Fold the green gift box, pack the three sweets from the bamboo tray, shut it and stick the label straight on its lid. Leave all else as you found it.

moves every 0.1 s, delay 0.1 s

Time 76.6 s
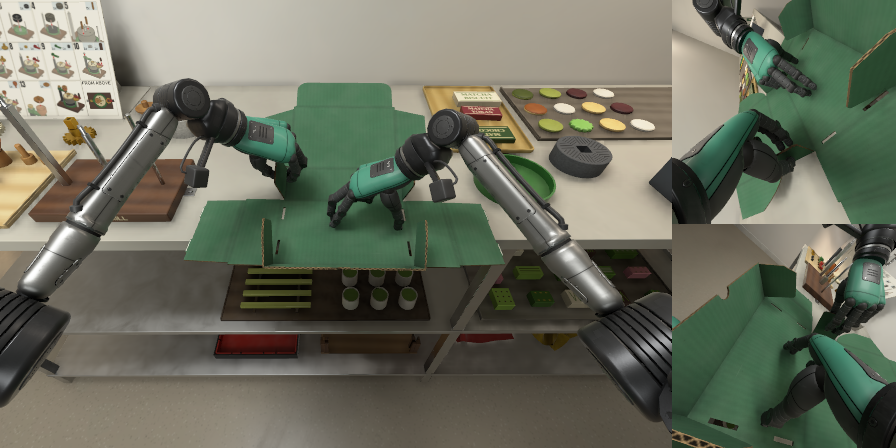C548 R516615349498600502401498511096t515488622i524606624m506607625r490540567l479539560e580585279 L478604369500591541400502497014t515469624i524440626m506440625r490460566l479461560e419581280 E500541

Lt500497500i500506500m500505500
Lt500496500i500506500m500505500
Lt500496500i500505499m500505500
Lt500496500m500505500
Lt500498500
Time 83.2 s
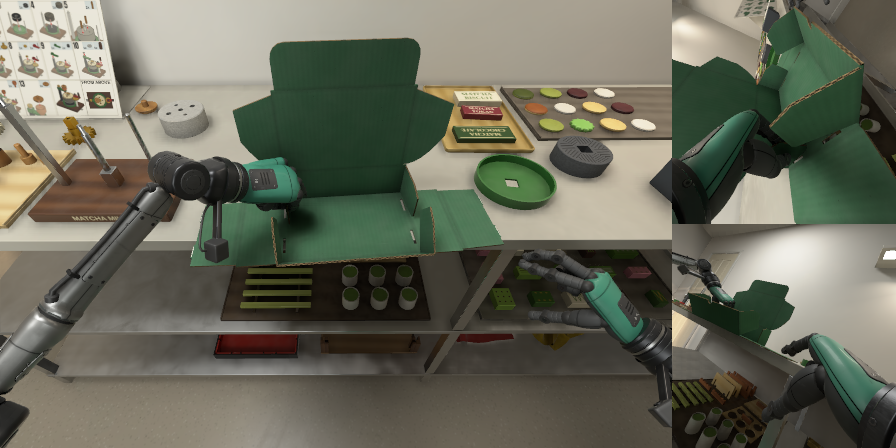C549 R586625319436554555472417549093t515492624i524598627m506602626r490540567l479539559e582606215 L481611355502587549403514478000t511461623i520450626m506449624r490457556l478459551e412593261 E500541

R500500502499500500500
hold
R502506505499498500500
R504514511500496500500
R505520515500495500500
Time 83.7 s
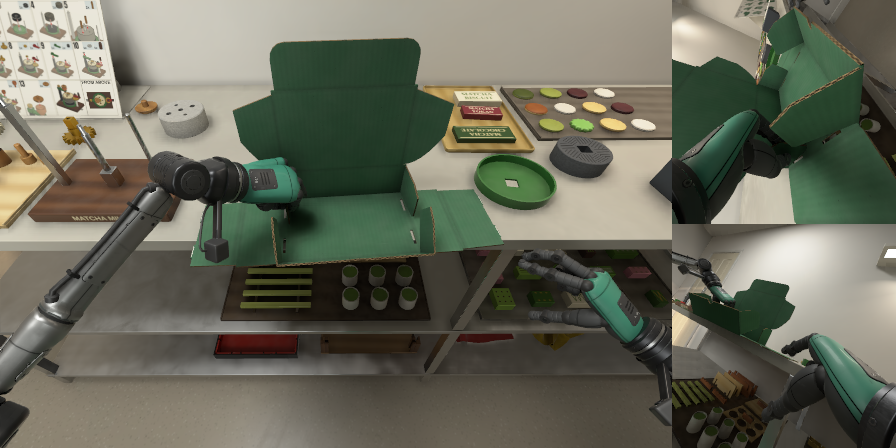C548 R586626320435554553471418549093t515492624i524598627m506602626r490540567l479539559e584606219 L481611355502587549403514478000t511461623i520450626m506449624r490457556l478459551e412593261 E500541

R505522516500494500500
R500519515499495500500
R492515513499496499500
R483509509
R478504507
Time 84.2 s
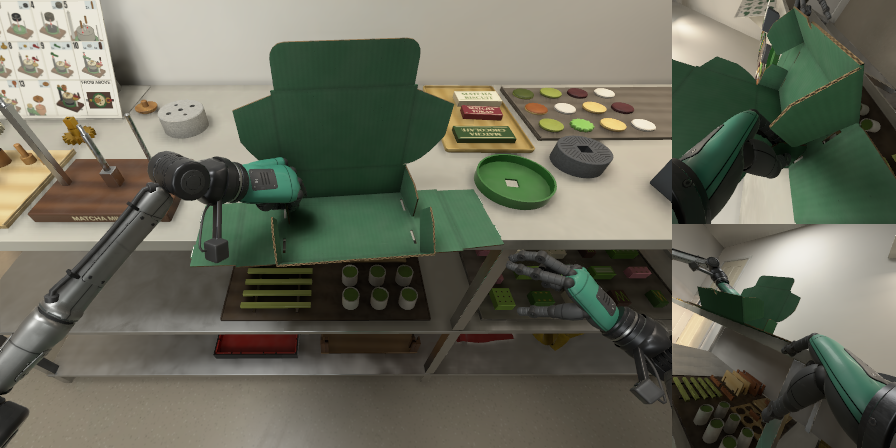C549 R585635327431554547467418546093t515492624i524598627m506602626r490540567l479539559e586606230 L481611355502587549403514478000t511461623i520450626m506449624r490457556l478459551e412593261 E500541

R481492504
R489475503e499500487
R497466504501496497500e510496494
R499467506503489493500e519492509
R500471510505482489500e525487524
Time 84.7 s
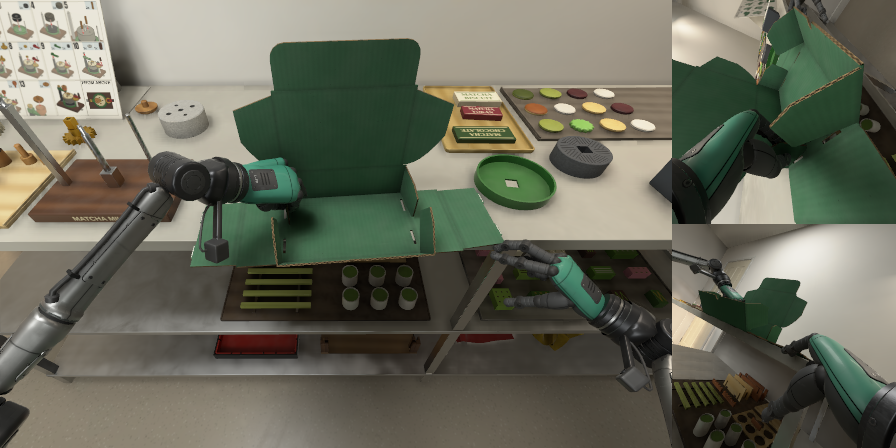C548 R579625328431557545462419544093t515492624i524598627m506601626r490540567l479539559e588605228 L481611355502587549403514478000t511461623i520450626m506449624r490457556l478459551e412593261 E500541

R500473513506478486500m500501499
R497475517501478484500m500502499
R493474521494481482500m500504499
R489473523489483479500
R486474524487484478500m500506500
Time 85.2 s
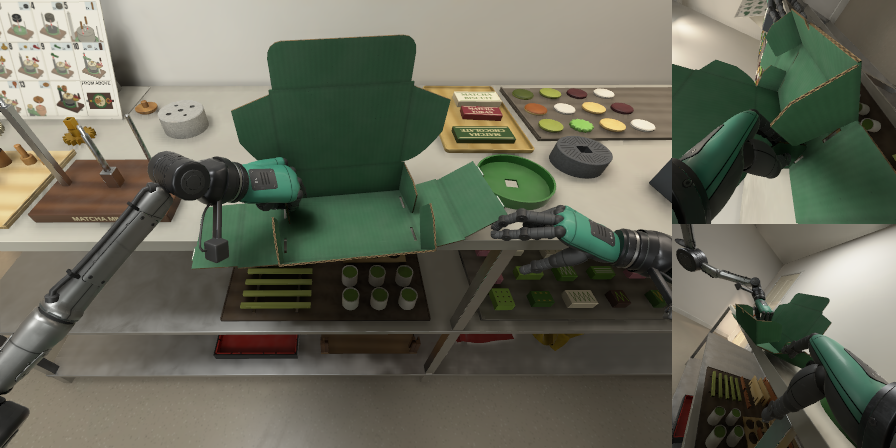C548 R578613334435572523432431524091t515492624i524598627m506598625r490540567l479539559e599596243 L481611355501587549403514478000t511461623i520450626m506449624r490457556l478459551e412593261 E500541

R485476520486490478500m500507500
R485478514486498478500m500503500
R485480505487505477500m500499500
R483482500487510477500m500498500
R482484497488513477500m500498500
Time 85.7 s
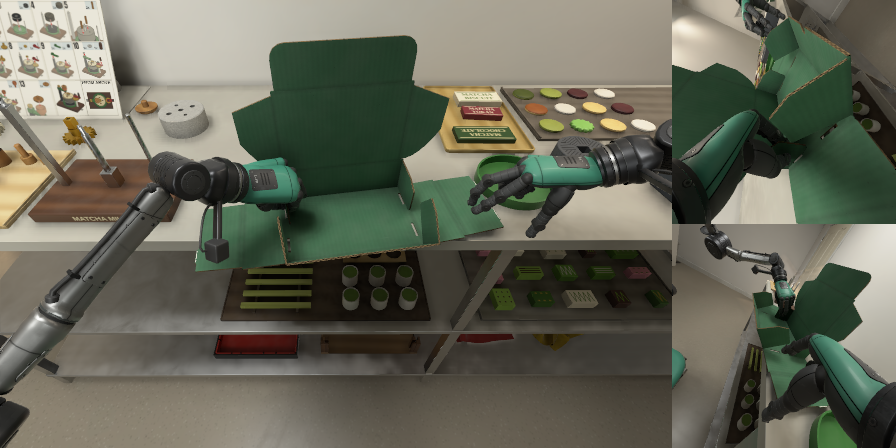C549 R572601340472596494408475530094t515492624i524598627m506603625r490540567l479539559e606582260 L481611355501587549404514478000t511461623i520450626m506449624r490457556l478459551e412593261 E500541

R482485497488514477500
R483489497491516482500
R484494497497520488500
R485500495503524494500 L499515500
R485504495508526498500
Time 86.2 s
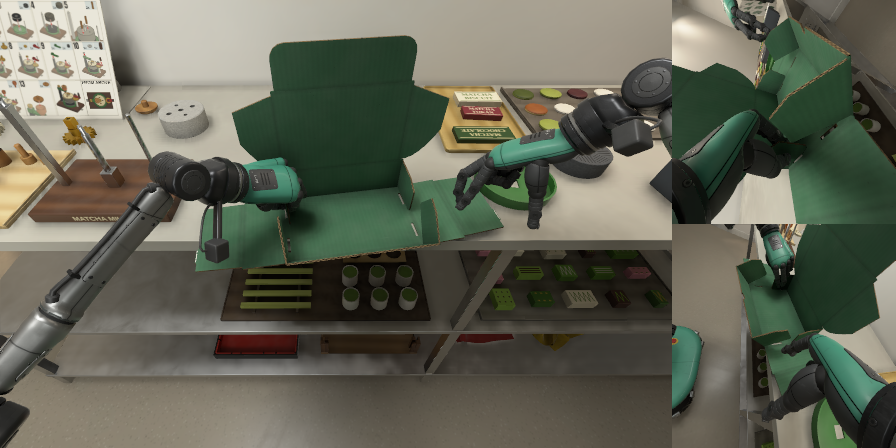C549 R565595337499599483417509555093t515492624i524598627m506602625r490540567l479539559e608578261 L481611355502587549404514478000t511461623i520450626m506449624r490457556l478459551e412593261 E500541

R485506495510527500500
R484506495510528501500
R484507495510528501500
R484508496510528500500
R483508496510527500500e488519485
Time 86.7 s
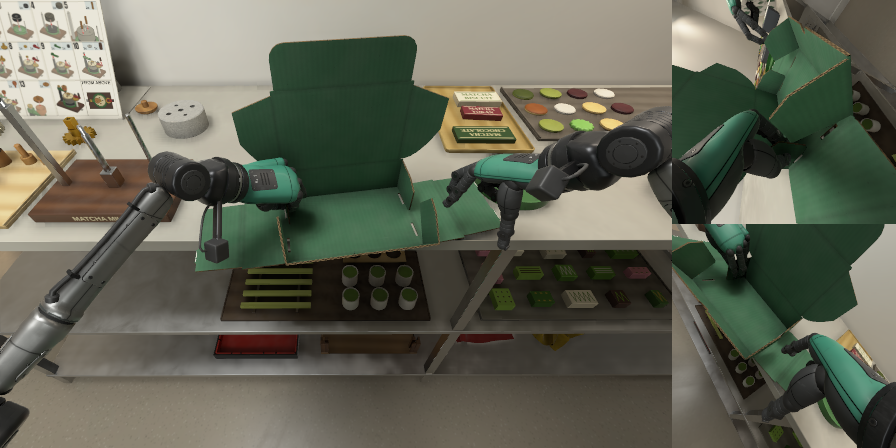C549 R556597334497600504458495591093t515492624i524598627m506602625r490540567l479539559e610585246 L481611355501587549404514478000t511461623i520450626m506449624r490457556l478459551e412593261 E500541

R483507496511527500500e482523489
R484506495511527500500
R484506495511527501500
R484505495513525505500
R484504495517523508500
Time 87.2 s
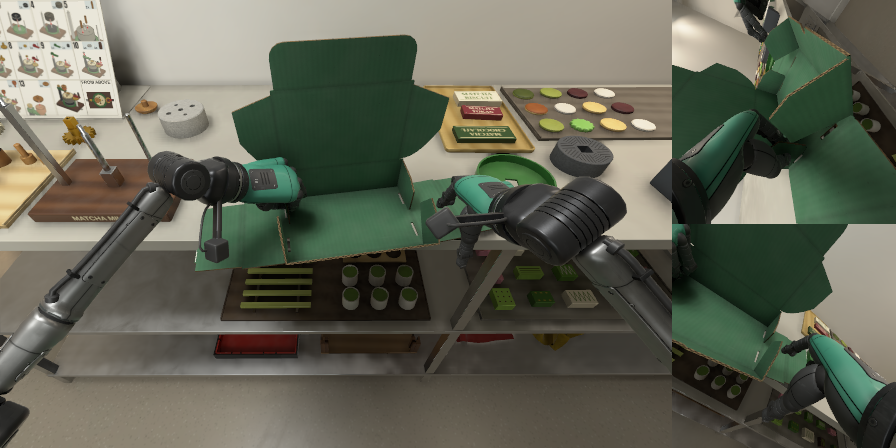C549 R547600331501597525505475597093t515492624i524598627m506602625r490540567l479539559e599597240 L481611355501587549404514478000t511461623i520450626m506449624r490457556l478459551e412593261 E500541

R485502499518518510500
R486500505518512512500
R489498517516503513500
R493495529514494514500e508496496
R496493528511486510500
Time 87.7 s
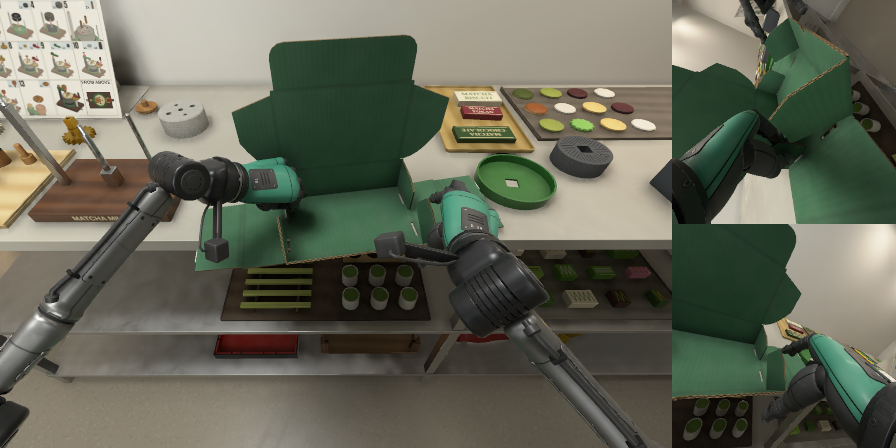C549 R539599335489584554532452582093t515492624i524598627m506602625r490540567l479539559e593602232 L481611355502587549404514478000t511461623i520450626m506449624r490457556l478459551e412593261 E500541

R496494516508482503500
R494497506504481497500
R493498504501482493500
R492499505498484491500
R491501505495486490500
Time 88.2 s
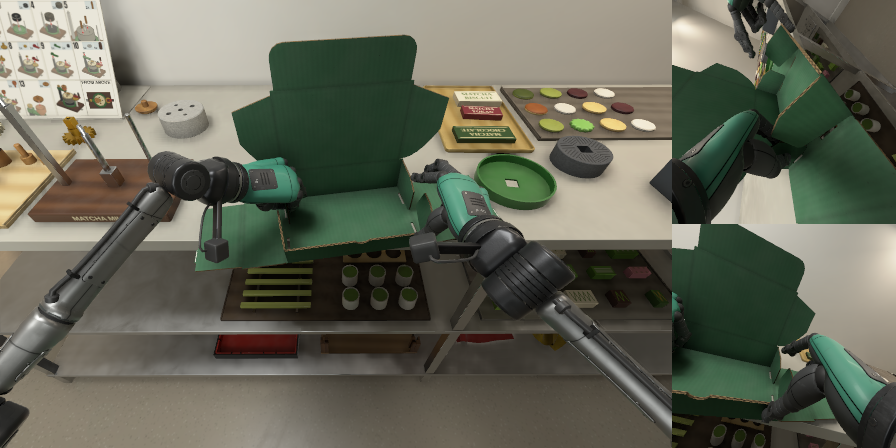C549 R535597341472579555509445583094t515491624i524598627m506602625r490540567l479539559e604594234 L481611355501587549404514478000t511461623i520450626m506449624r490457556l478459551e412593261 E500541

R491503505491489488500
R492505506489491487500
R492505506487493486500
R493506506487494486500t501502501
R494502507485497485500
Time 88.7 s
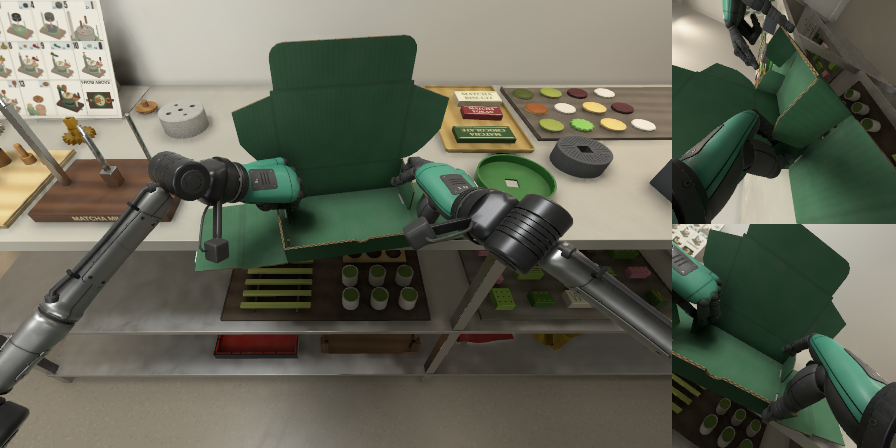C549 R531599342484593534480463591094t515491624i524598627m506602625r490540567l479539559e607585252 L481611355501587549404514478000t511461623i520450626m506449624r490457556l478459551e412593261 E500541

R495496507481500484500
R496490508479499484500
R498488510479495485500
R499491508484495490500
R499496504492497495500t499500500
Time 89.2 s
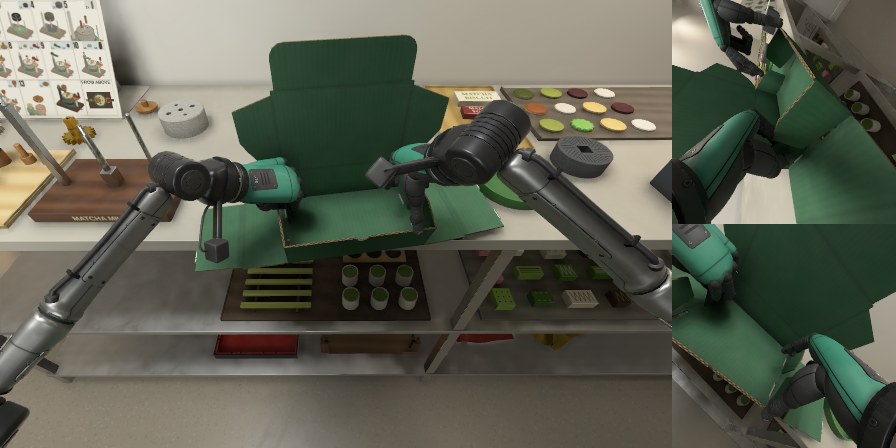C549 R531596344508600505471498596092t516493624i524598627m506602625r490540567l479539559e597581271 L481611355501587549404514478000t511461623i520450626m506449624r490457556l478459551e412593261 E500541

R500500502t499499500
hold
Ri500505499m500499500
R501500505499493497500t500505500i500500499m500494500
R503499508499482492500t500511500i500494499m500488500
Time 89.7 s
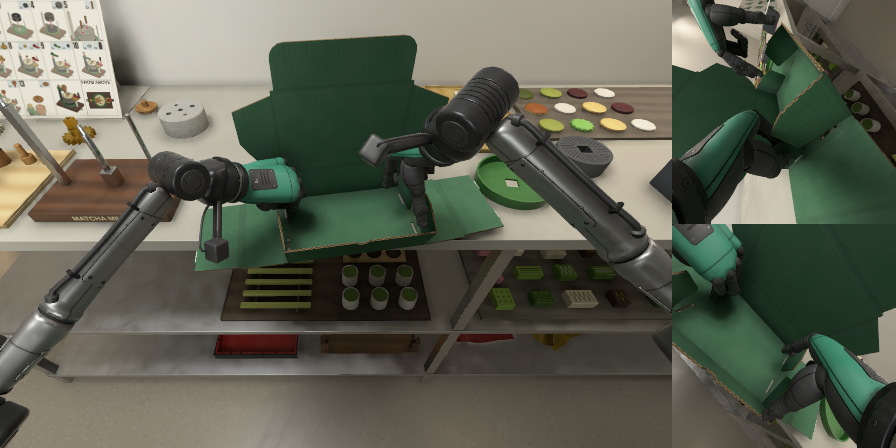C549 R531595344513599498468506594093t515492624i524600626m506601625r490540567l479539559e595578275 L481611355501587549404514478000t511461623i520450626m506449624r490457556l478459551e412593261 E500541

R505500509502473490500t500511500i500490499m500488500
R506502509507469492500t500510499i500491499m500488500
R507504508512470498500t500510500i500489500m500495500
R507507507516472506500t500505500i500494500m500495500
R505510507518479513500t500504500i500495500m500496500e530504464
